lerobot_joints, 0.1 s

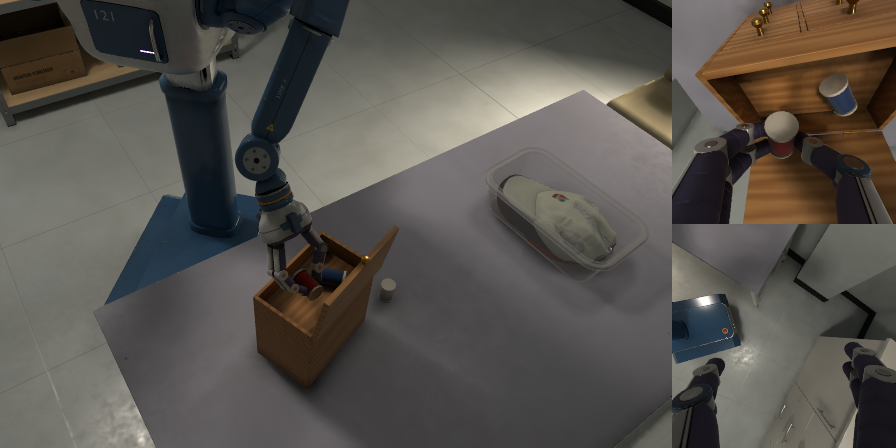R joints 172 10 102 2 -54 8, 539 -230 483, 25 18 -95, 95 -21 21, 126, tips 0 -75 146, 12 74 147, -12 74 147. L joints 146 38 116 -114 -44 33, 545 458 242, 38 45 -81, -77 64 0, 20, tips 0 17 146, 12 -21 147, -12 -19 147. Torso joints 774. Camera 1106 563 1060, -65 -7 -76, -19 98 7
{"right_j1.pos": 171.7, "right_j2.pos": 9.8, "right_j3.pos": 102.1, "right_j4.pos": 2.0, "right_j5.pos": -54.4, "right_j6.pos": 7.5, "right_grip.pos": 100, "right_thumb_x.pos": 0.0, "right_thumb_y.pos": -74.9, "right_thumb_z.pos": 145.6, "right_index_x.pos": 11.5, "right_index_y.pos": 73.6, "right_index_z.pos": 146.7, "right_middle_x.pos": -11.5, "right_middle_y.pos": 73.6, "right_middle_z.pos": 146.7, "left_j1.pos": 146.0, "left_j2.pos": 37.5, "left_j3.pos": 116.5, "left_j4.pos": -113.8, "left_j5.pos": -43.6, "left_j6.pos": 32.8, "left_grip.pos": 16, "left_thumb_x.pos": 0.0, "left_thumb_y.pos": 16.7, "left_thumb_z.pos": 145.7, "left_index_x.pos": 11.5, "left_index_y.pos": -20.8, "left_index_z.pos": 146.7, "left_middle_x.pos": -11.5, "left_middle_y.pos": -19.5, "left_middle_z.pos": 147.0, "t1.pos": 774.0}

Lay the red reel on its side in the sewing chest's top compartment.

{"right_j1.pos": 171.7, "right_j2.pos": 9.7, "right_j3.pos": 102.0, "right_j4.pos": 2.1, "right_j5.pos": -54.4, "right_j6.pos": 7.5, "right_grip.pos": 100, "right_thumb_x.pos": 0.0, "right_thumb_y.pos": -74.9, "right_thumb_z.pos": 145.6, "right_index_x.pos": 11.5, "right_index_y.pos": 73.6, "right_index_z.pos": 146.8, "right_middle_x.pos": -11.5, "right_middle_y.pos": 73.6, "right_middle_z.pos": 146.8, "left_j1.pos": 145.0, "left_j2.pos": 37.7, "left_j3.pos": 116.0, "left_j4.pos": -114.8, "left_j5.pos": -43.3, "left_j6.pos": 33.5, "left_grip.pos": 4, "left_thumb_x.pos": 0.0, "left_thumb_y.pos": 5.8, "left_thumb_z.pos": 142.1, "left_index_x.pos": 11.5, "left_index_y.pos": -13.0, "left_index_z.pos": 144.9, "left_middle_x.pos": -11.5, "left_middle_y.pos": -11.1, "left_middle_z.pos": 144.4, "t1.pos": 773.9}
